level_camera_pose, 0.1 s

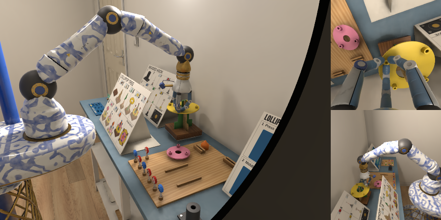R 68 386 990, -6 100 6, 34 -3 94, 8, tips 0 -12 146, 12 6 147, -9 7 145. Base. Camera 1345, 0 37 93, 100 0 0
R517597497494600506534497594008t500500500i500500500m500500500 B500500500

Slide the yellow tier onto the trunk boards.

R517598497494600506534496594015t501522487i473479477m522486483
